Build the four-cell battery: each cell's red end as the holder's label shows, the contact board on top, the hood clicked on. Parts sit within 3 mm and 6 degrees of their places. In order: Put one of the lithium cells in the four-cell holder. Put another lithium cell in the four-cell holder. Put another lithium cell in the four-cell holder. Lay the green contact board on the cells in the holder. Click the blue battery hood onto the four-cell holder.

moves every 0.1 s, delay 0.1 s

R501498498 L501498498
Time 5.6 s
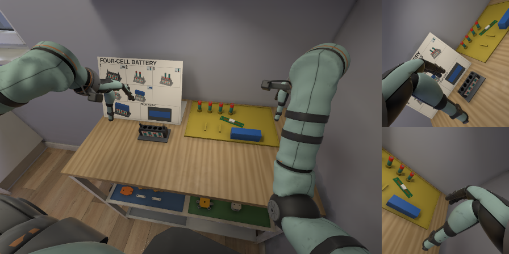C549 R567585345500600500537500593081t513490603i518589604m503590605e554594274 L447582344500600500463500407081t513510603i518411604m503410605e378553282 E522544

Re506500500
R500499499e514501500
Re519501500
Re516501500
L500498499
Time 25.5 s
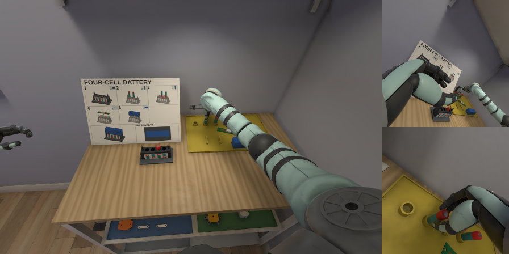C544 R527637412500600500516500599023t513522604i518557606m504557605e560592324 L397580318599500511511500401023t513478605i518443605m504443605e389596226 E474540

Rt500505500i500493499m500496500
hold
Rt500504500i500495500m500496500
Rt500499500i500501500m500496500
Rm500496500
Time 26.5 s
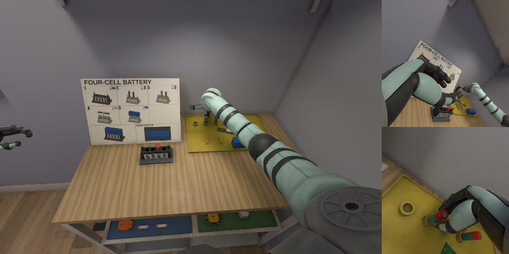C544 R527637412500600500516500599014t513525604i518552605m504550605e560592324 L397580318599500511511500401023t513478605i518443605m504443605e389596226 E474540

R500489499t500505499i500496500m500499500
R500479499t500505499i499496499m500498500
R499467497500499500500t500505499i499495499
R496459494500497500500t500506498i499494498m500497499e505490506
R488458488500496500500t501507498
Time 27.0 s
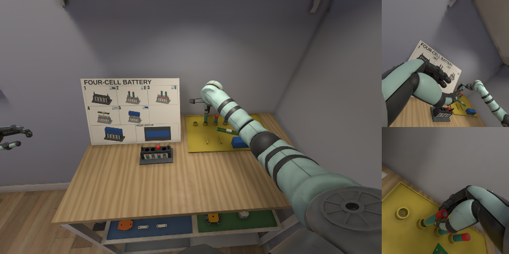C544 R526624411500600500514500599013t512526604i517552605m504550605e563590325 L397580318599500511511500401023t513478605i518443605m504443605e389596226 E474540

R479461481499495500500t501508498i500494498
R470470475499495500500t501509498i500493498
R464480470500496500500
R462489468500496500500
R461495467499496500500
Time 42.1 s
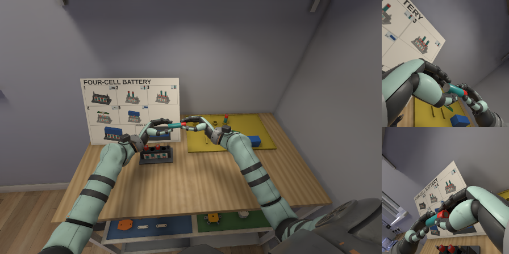C544 R499602359401500489489500599011t512527604i518550606m503551605e575625277 L486603357599493512512500401023t513478605i518443605m504443605e437609256 E474540

L500498498
hold
Lt500497500i500502500m500502500
Lt500494500i500504500m500504500
Li500504500m500504500
Lt500495500i500505500m500504500
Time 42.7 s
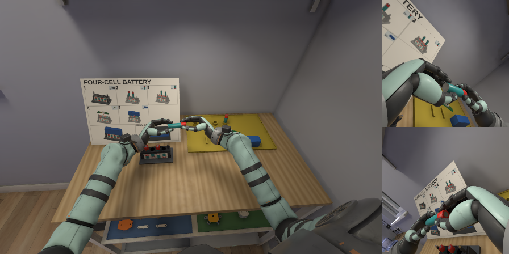C544 R499602359401500489489500599011t512527604i518550606m503551605e575625277 L487603357599493512512500401016t513474605i518446605m504446605e437609256 E474540

Li500505500m500504500
Lt500500499i500499500m500504500
Lm500505500
Lt500494499i500504499m500500499
Rt502510497i499493497m501497499 Lt501489497i500507498m500501499
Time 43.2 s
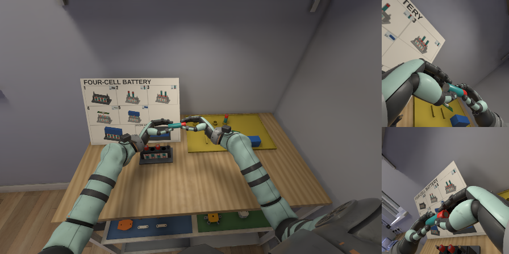C544 R499602359401500489489500599011t512527604i518550606m503551605e575625277 L487603357599493512512500401014t513475604i518446605m503449606e437609256 E474540

Lt500491498i500506499m500500499
hold
Lm500502499
Lt501493498i499506498
hold
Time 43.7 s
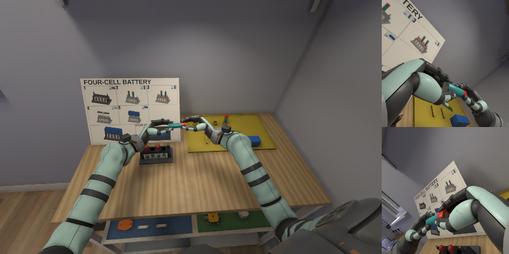C544 R499602359401500489489500599011t513527604i517550605m504552605e575625277 L487603357599493512512500401012t513472604i518447606m503448605e437609256 E474540

hold
R498499498t501505499i500497499m500498500 L499498498
Rt499500500i500499500m500499500 L498498498
R497498498t500499500i500501500m500501500 L497499498
R498498499t500498500i500502500m500502500 L496499499
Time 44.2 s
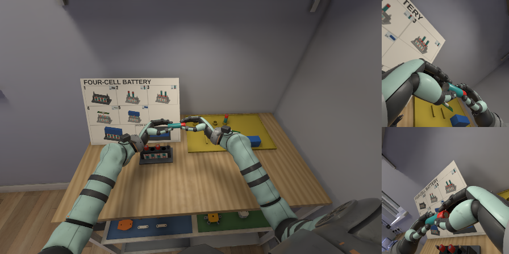C544 R498602358401500489489500599013t512526605i518551605m504552605e575625277 L486603357599493512512500401012t513473604i518447605m503448605e436610256 E474540

R508498500t500498500i500503500m500503500 L493499499500500503500
R519498501t500497500i500503500m500503500 L491499499500500507500t501492498
R526499505500501496500t500497500i500503500m500503500 L493499498499500512500
R529501511500501491500i500503500e520490508 L495497499499500516500i500506498
R526502516499502487500i500503500 L496497499498500518500
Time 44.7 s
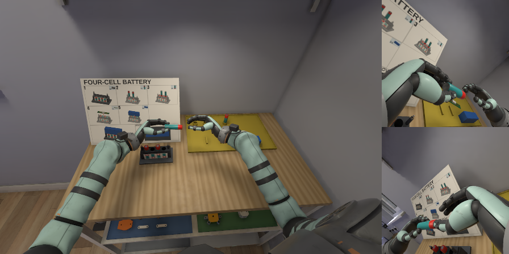C544 R509603362401506490490501599021t512522605i518555605m503557606e583622278 L483604357599510512512500401012t513473604i518447605m503448605e428607257 E474540

R520502519499502484500 L497498499498500519500
R518503520500502482500 L497499500498500519500i499507498
R518503520500503481500 L498499500498501518500t501491497
R518503520499503481500 L499498500498501518500
R518503520499503481500 L499498500498500519500t501490497
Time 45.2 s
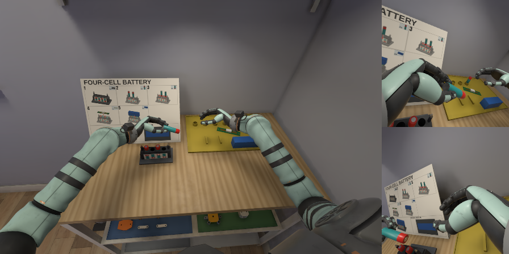C544 R520607373408538494495505600022t512522605i518557605m503557606e593612289 L482606357589544510511500401012t513472604i517447605m503448605e418596261 E474540

R518503520500503481500 L498498499499500519500m500503499
R517503520500503481500e504482521 L499498499499501519500i500508498
R517503520500503481500 L499499500498501519500
R517503520500503481500 L499499500498500519500
R517503520499503482500 L499499500498500519500
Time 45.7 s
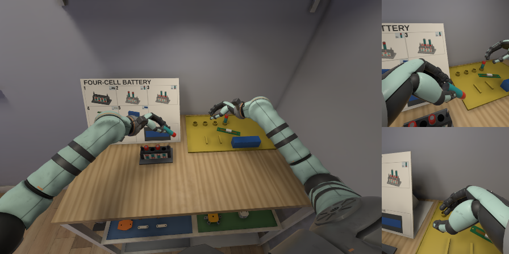C544 R530611386427568498502506600022t512522605i518557605m503557606e596601301 L480608358567573508511501401012t512472604i518448606m503449605e416586267 E474540

R517503520499503482500 L499499499498500519500
R516503520500502481500 L500500499498501519500
R516503520500502481500 L500500500498501519500
R516504521500503481500 L500500500498500519500
R516504520500503481500 L501500499498500519500
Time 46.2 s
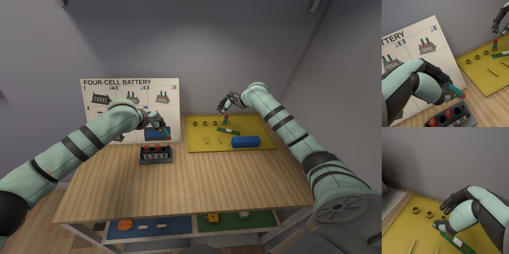C544 R541615398455589499509505599022t512522605i518557605m503557606e594592311 L479609358537593504510500401012t512472604i518448606m503449605e421577273 E474540

R516504520500503481500 L501500499498500519500
R517504521500503481500 L501501499498500519500
R515506520500503481500 L501501499498500518500
R513509518500502482500 L501502499498501517500
R511514515500502484500 L499507499499501511500
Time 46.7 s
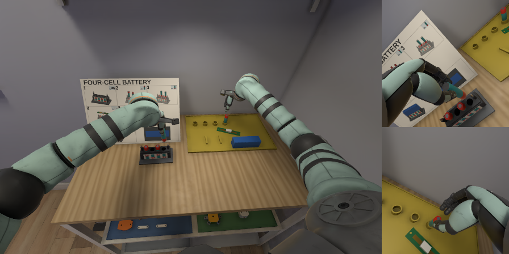C544 R551619410488599500515502599023t512522605i518557605m503557606e585585320 L479611359503600500509500400012t512472604i518448606m503449605e430570279 E474540

R509517511500502487500 L497511499
R505517506 L498508499
R501516502501500498500
R500509499
hold
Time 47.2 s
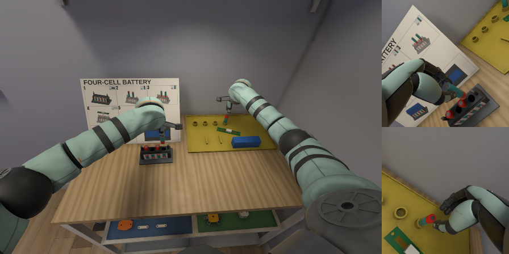C544 R554628414500600500517500599023t512522605i518557605m503557606e580586322 L478615359500600500509500400012t512472604i518448606m503449605e431571278 E474540

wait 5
R499497498
hold
hold
hold
R498507499 L497504497502500497500
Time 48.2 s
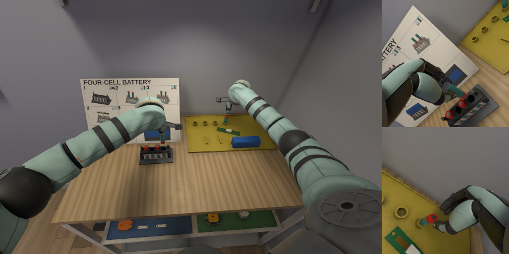C544 R554628414500600500517500599023t512522605i518557605m503557606e580586322 L478615359500600500509500400012t512472604i518448606m503449605e431571279 E474540

R498516499 L496510496504500494500t502491498i499509497
R498517498 L497516496e494510495
R499514498 L498519497e501508498
R500508498 L500515498e504507499
L501509498
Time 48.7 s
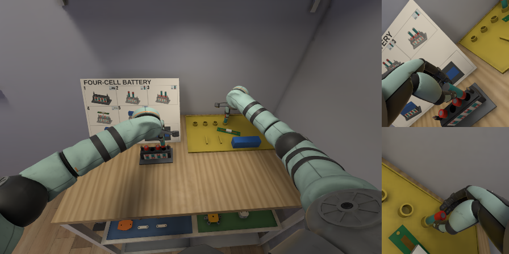C544 R554636414500600500517500599023t512522605i518557605m503557606e578589321 L477623358505600503509503400012t513473605i517448605m503449605e429576276 E474540

L500505498
L499504498
hold
hold
hold
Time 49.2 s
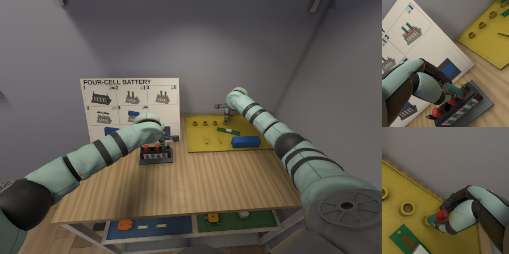C544 R553637414500600500517500599023t512522605i518557605m503557606e578589321 L477626358505600503509503400012t513473605i517448605m503449605e429577276 E474540

Rt500506500i500495500m500494500 L500504499
L500511499
Ri500495500m500494500 L499515498
Rt500505500i500495500m500494500 L499516498
Rt500503499i500498499m500498499 L499513498
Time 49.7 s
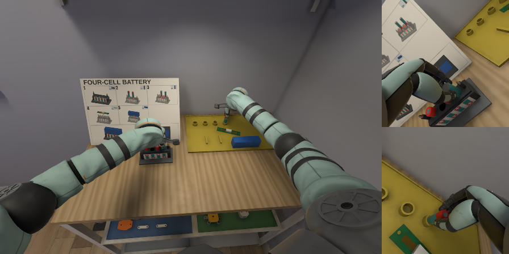C544 R553637414499600500517500599014t512526605i518553606m503552606e578589321 L477633358505600503509503400012t513473605i517448605m503449605e431580275 E474540

Rt501507498i500496499m500498499 L500509498
Rt501511496i500495498m500498498
Rm500497498 L499500498t500490497m501501499
Rt501510497i499493498m500495498
hold
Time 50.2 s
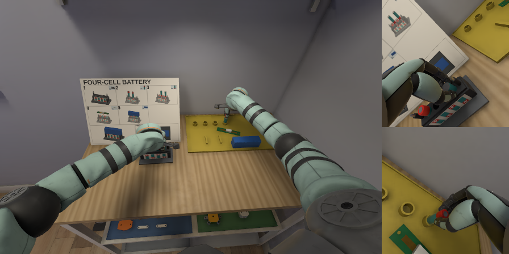C544 R553637414499600500517500599012t513528604i518553605m503551605e578589321 L477636358505600503509503400012t513473605i517448605m504449604e431582275 E474540

Lt500493498i500506498m500501500
L499499498t500498499i500502499m500501500
Lt500501500i500499500m499500500
Lt500502500m500499500
R499496499 L500497498t500502500i500498500m500498500
R500487499 L500490498t500503500i500498500m500497500
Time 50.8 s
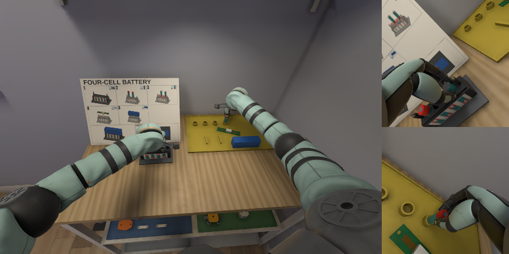C544 R553637414499600500517500599012t513527604i517552605m503551605e577589321 L477636358505600503509503400015t513474605i518446606m503448605e431582275 E474540

R500477498500500501500 L500481499t500504500i500496500m500496500
R499470496500499507500 L500472498t500504500m500497500
R499467495501498513500 L500465498i500498500e493483504
R497467493501497517500 L499464498t500501500
R494469491500497519500 L500466499i500501500
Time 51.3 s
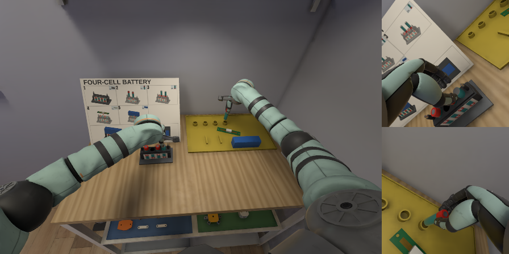C544 R553624413486599501515501599012t513527604i517552605m503551605e584586320 L478623358505600504509503400023t512479605i518442606m503444605e428575276 E474540

R491473487500498519500 L500474499
R488476484501498519500t499510498i500493498 L500482498
R484480481501497519500 L499490498
R480484478500497519500
R478488474500497519500
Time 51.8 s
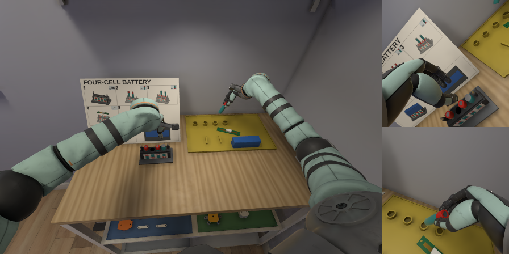C544 R545611405453588500509505600012t512527605i518552605m503551605e592589314 L477613358505600503509503400023t512479605i518443606m503443605e427572277 E474540

R475491472500497520500
R473494470501497520500
R472495470501497519500t502510497m501496499
R472495470500497519500
R472495470500497520500
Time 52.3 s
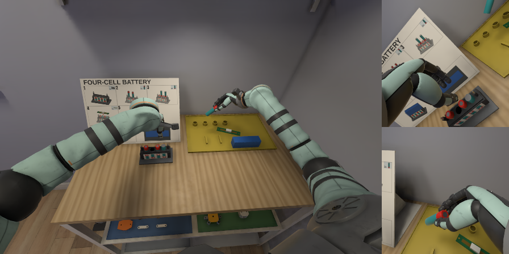C544 R530607390425566498502505600012t512527605i518552605m503551606e595600303 L477613358505600503509503400023t512479605i518443606m503443605e427572277 E474540

R472496470500497520500
R472496471501497519500e487527478
R472496471501497519500e483527477
R472495470500497519500e482525477
R472495470500497519500
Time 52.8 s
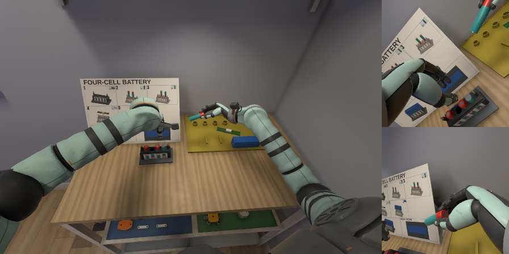C544 R515605374407535494495504600012t512527605i518552605m504551606e589614290 L477613358505600503509503400023t512479605i518443606m503443605e427572277 E474540

R472496471501497519500
R474496473501498517500
R477496476501498515500
R482497481500498512500
R488497487500498508500
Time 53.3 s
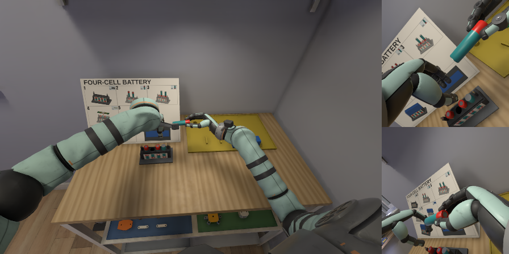C544 R501602360401505490490501600012t512527605i518552605m504551606e579623278 L477613358505600503509503400023t512479605i518443606m503443605e427572278 E474540

R494498493 L500498499
R498499498500500501500
R500499499
hold
hold
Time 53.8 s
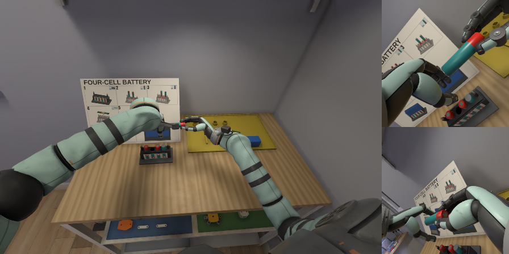C544 R499602358401500489489500599012t512527605i518552605m504551606e577624277 L478613359505600503509503400023t512479605i518443606m503443605e427572278 E474540

hold
L501500497500500498500
Rt502511496m500496498 L507506492496503492500
L518512484489508481500
L529513477486512467500
L533505476487512454500
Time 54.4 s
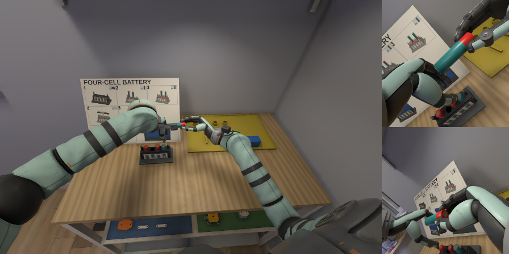C544 R499602358401500489489500599012t512527604i518552605m503551606e577624277 L484617354526596491500491400023t512479605i518443606m503443605e426578275 E474540

L526489483492508445500e494541478
L509474494500500441500e495543474
L486469507505490443500e497542471
Rt498510497 L465474514506482451500e499536471
Rt498507498i500496498m500496498 L455485515505479463500e500529475
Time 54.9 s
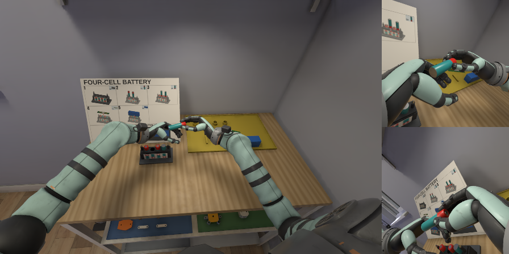C544 R499602358401500489489500599011t515528604i518551605m503552606e578624277 L491606351595531489490496401023t512479605i518443606m503443605e423599261 E474540

Ri500497499 L461493511503482475500i500500499e502520481
L477497505501489487500
Rm501495498 L492498501
hold
L500499499500500499500i500500501
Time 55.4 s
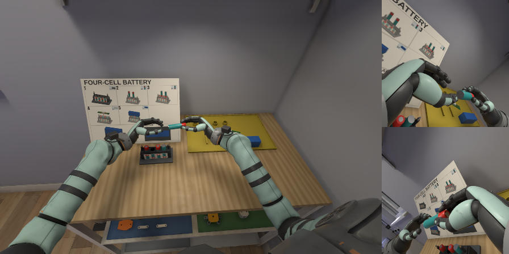C544 R499602359401500489489500599011t513528604i518550605m503552606e577624277 L477603356599501511511500401023t512479605i518443605m503443605e423605256 E474540

hold
L502498497500498500500
L506497495500494502500
L510497493500492503500
L514497493500491503500
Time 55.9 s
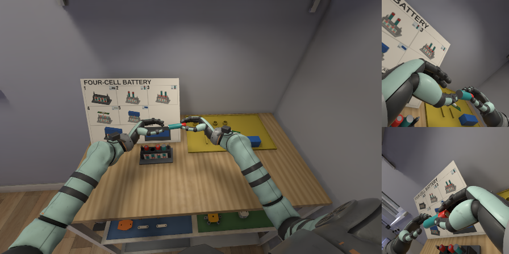C544 R499602358401500489489500599011t513527604i518550605m503552606e577624277 L479603356599502517517500401023t512479605i518443606m503443605e421606254 E474540

L516497495500492502500
L517497499
L513498501
L506499500
hold
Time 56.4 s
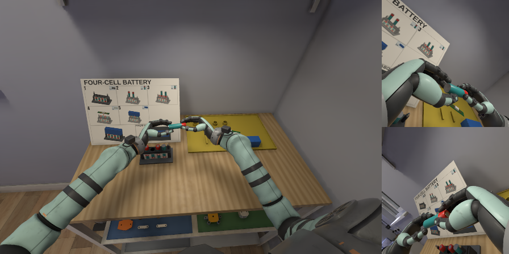C544 R499602359401500489489500599011t513527604i518550605m503552606e577624277 L487603355597504525525500403023t512479605i518443606m503443605e419603256 E474540

L500497498
hold
hold
Lt500494500i500507500m500504501
Rt498507499
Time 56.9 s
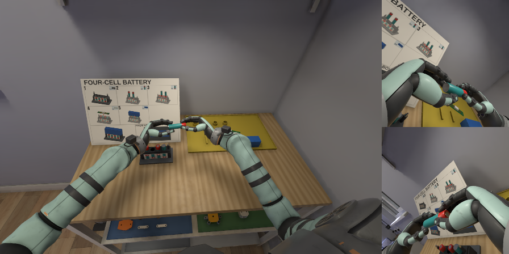C544 R499602359401500489489500599011t513527604i518550605m503552606e577624277 L487603355597504525525500403022t512478605i518444606m503444605e418602256 E474540

Li500507499m500505500
Lt500495500i500506500m500506500
Lt500500499i500502500m500506500
Lt501496499i500503499m500501499
Lt501492497i500505497m500501498
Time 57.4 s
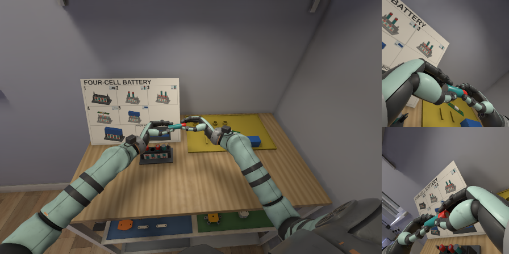C544 R499602358401500489489500599011t512527605i518550605m504552606e577624277 L487603355597504525525500403013t512475605i518450606m503449606e418602256 E474540

Rt500508497i500499500 Lt501491498
Lm500502499
Lm500503499
hold
Li499504499
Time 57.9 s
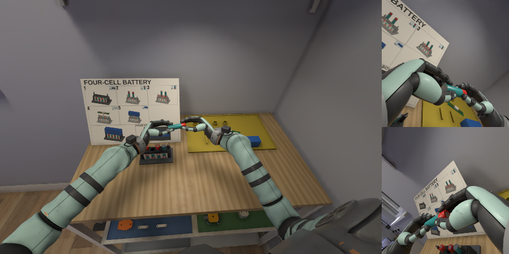C544 R499602359401500489489500599011t512527604i518550605m504552606e577624277 L487603355597504525525500403011t513473604i518451605m503448605e418602256 E474540

hold
R499498498t500504499i500499500m500497499
R498498498t500501500i500499500m500499500 L498498498
Rt500499500i500501500m500501500 L497498498
R497498499t500498500i500502500m500502500
R502498499t500498500i500503500m500502500 L495498499
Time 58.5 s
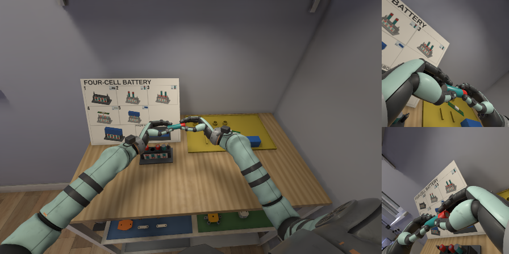C544 R498602358401500489489500599014t512526605i518551605m503554606e577624277 L486603355597504525525500403011t513473604i518451605m503448605e418603256 E474540

R512498500t500497500i500504500m500503500 L489499500500500503500
R521499502500500498500t500495500i500506500m500504499e511497499 L485499503499500507500
R527500505500501495500 L483499509498501512500
R527501509499502491500 L481499513497502515500
R524502512499502487500t501499500 L481500515497501517500t500493498i500504499m501504498
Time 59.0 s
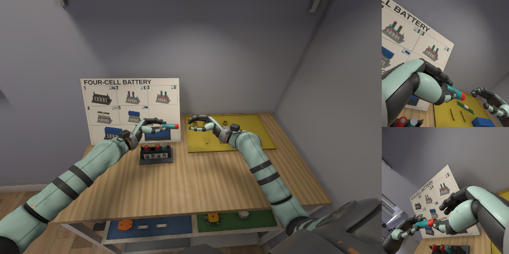C544 R509603361401507491491502600024t512521605i518557605m503558605e585621278 L478604359595520523524501403011t513473604i518451605m503448605e412594260 E474540

R520503513499503484500 L480500516497501518500t500492498
R519503513498504482500 L480499516497501518500t500491497i500505498m501505498
R518502513498504482500 L480499515497501518500
R518502514499503483500 L480500515497501518500
R518502514499503483500 L481500514497501518500i499504499
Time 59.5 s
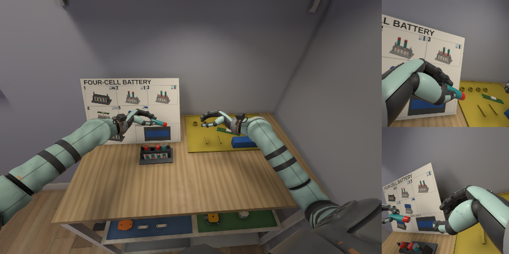C544 R520607370408538496498506600025t513521605i518558605m503559605e596611286 L467606369583552519521503402010t512472604i518452605m504448605e411579268 E474540

R517503514498504482500 L483501512497501518500e509476515
R517503514498504482500 L485500509497501517500
R517503513499503482500 L488500506497501517500
R517503513499503482500e503485517 L492500503497501518500
R517503514499504482500 L495500499497501518500
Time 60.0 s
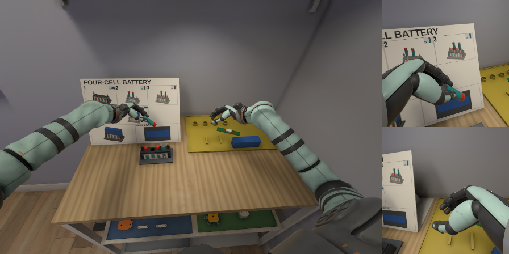C544 R531610378425566499507509599025t513521605i518558605m503559605e601602295 L459608374562578513517503402010t512472604i518452605m504448605e415567274 E474540

R517503514499504482500 L498499496497501518500
R517503513498504482500 L501499493497501518500
R517503514498504482500 L504499489497502518500
R516503514499503482500 L507499485496502517500
R516503514499503483500 L509500481496501517500
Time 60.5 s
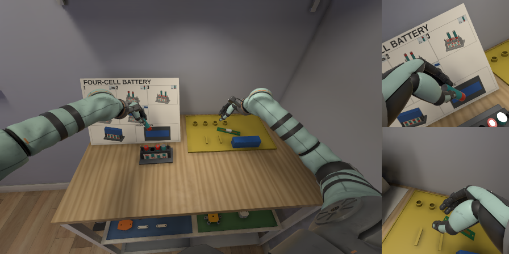C544 R541614387452587502517507598025t513521605i518558605m503559605e601593304 L459610369533594506513502401010t512472604i518452605m504448605e417557276 E474540

R517504514499504482500 L512500478497501518500e506478503
R516504513498504482500 L513501477497501517500
R515505513498503482500 L512504478496501516500
R514507512499503482500 L509507483497502513500
R511508510499504483500 L506509489498501508500
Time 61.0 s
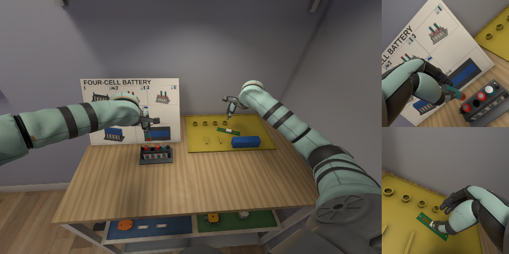C544 R551619395483599501525504597025t513521605i518558605m503559605e596588312 L464613359503600501511501401010t512472604i518452605m504448605e420549278 E474540

R510514509499503485500 L503508493
R510525508500502490500 L501504496
R508533506500501495500
R505537502 L500498498
R501535499
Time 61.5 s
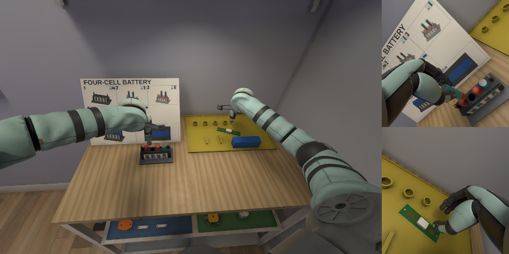C544 R557634400500600499529501596025t513521605i518558605m503559605e590591314 L465615357500600500511500401010t512472604i518452605m504448605e422550279 E474540

R499525498
R499514498
R499505498
hold
hold
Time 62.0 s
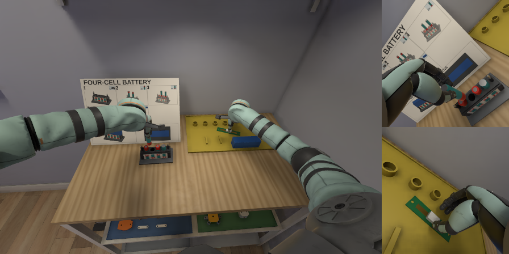C544 R557642400499600500529500596025t513521605i518558605m503559605e589594313 L465615358500600500511500401010t512472604i518452605m504448605e422550279 E474540

hold
R499504499 L502504498504500500500
R499510500 L504511497506500499500
R499511500 L504516497504501499500
R499509499 L501518498
R500505498 L500514499
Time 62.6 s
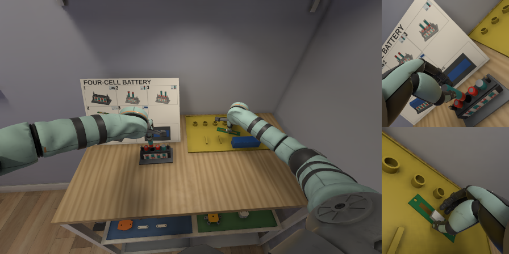C544 R556647400499600500529501596025t513521605i518558605m503559605e587596312 L467621357501600505510505401010t512472604i518452605m504448605e422555279 E474540

R500500498 L499508499
L500505498
L500503498
L499501498
hold
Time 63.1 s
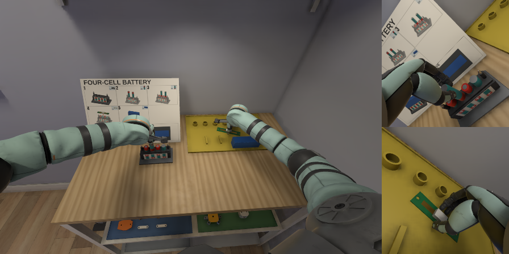C544 R556648400499600500529500596025t513521605i518558605m503559605e587596312 L467626357501600505510505401010t512472604i518452605m504448605e422558279 E474540

hold
hold
Rt500506500i500495500m500495500 L500504498
L500511498
Rm500495500 L500515499
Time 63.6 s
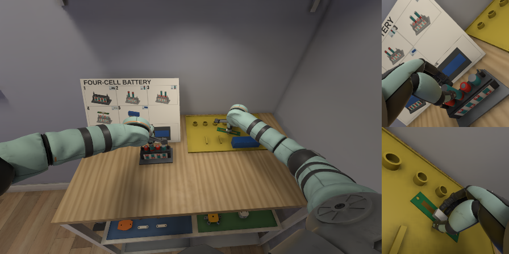C544 R556648400499600500529500596018t513524605i518555605m503555605e587596312 L467629357501600505510505401010t512472604i518452605m504448605e423560279 E474540

Rt500505500i500495500m500495500 L499516499
Rt500499500i500495500m500499500 L499513498e506508501
Ri500495500 L500509498
Rt500505499i499498499m500498499 L500504498
Rt501511497i499497498m500497498
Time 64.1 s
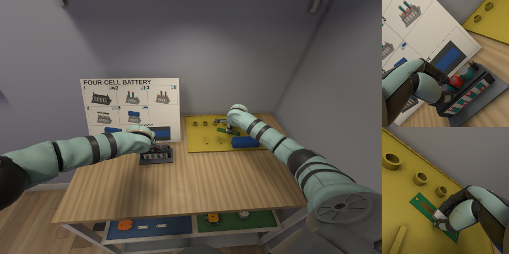C544 R556648400499600500529500596016t513524605i518551606m503554606e587596312 L467636357501600505510505401010t512472604i518452605m504448605e425564278 E474540

Rt501512497i499495498m500496499
Ri500494498
Rt501513496i500492497m500495498 Lt501493498i500503499m500505498
Rt501517494i499490496m501493497 L500499498t500498500i500501500m500502500
Lt500501500i500499500m500499500
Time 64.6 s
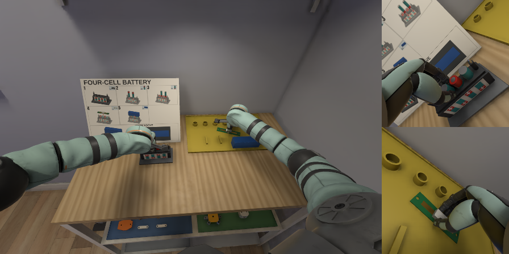C544 R556648400499600500529500596015t513526605i518552605m503554606e587596312 L467636357501600505510505401010t512473604i518452605m503447605e425564279 E474540

Rt502518494i499489496 Lt500501500i500499500
R500496499t502518494 L499497499t500502500i500498500m500498500
R500489499 L499488499t500503500i500497500m500498500
R499479498500499499500 L499478498t500504500i500496500m500496500
R496467497500497500500 L497466497i500494500
